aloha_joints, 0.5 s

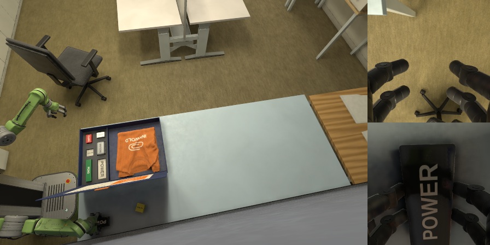R joints 12 32 14 41 150 106 46, 607 -296 24, 0 7 -100, 4 100 7, 50, tips 18 -33 146, 18 34 146, -18 34 146, -18 -33 146. L joints 44 -16 64 62 55 -141 12, 371 476 131, 0 0 -100, -100 -2 0, 47, tips 18 32 147, 18 -32 147, -18 -32 146, -18 31 146. Torso joints 737. Base. Camera 1123 -343 1459, 9 41 -91, 98 -17 2
[0.768, -0.284, 1.111, 1.087, 0.957, -2.465, 0.205, 0.38, 0.018, 0.032, 0.147, 0.018, -0.032, 0.147, -0.018, -0.032, 0.146, -0.018, 0.031, 0.146, 0.218, 0.553, 0.244, 0.721, 2.622, 1.855, 0.804, 0.40, 0.018, -0.033, 0.146, 0.018, 0.034, 0.146, -0.018, 0.034, 0.146, -0.018, -0.033, 0.146, 0.737, 0.000, 0.000, 0.000]

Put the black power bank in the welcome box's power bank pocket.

[0.769, -0.285, 1.111, 1.088, 0.957, -2.465, 0.204, 0.37, 0.018, 0.031, 0.146, 0.018, -0.032, 0.146, -0.018, -0.032, 0.146, -0.018, 0.032, 0.146, 0.222, 0.473, 0.334, 0.795, 2.564, 1.971, 0.747, 0.28, 0.018, -0.016, 0.142, 0.018, 0.010, 0.140, -0.018, 0.009, 0.140, -0.018, -0.009, 0.140, 0.737, 0.000, 0.000, 0.000]
